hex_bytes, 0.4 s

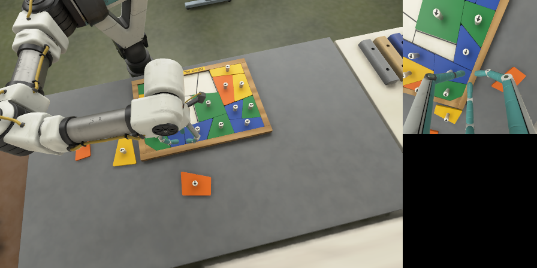R -85 633 250, 0 100 0, 5 0 -100, 28, tips 0 -21 200, 17 10 199, -18 11 200. Base. Camera 700, -3 92 38, 100 4 0

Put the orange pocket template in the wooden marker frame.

923CBA850800800800D6E800800800800800800800800800800800800
